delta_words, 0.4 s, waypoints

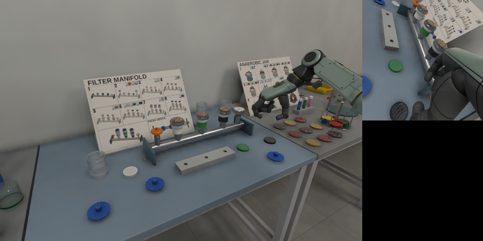R 358 368 778, -1 100 -1, -98 -1 20, 31, tips 21 21 131, 21 91 132, 8 52 90, -13 49 79. Camera 473, 0 43 90, 100 0 0

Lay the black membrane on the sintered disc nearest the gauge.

R right 20 down 19 near 4 tipright 1 open 1t500500500i500500500m500500500r500500500
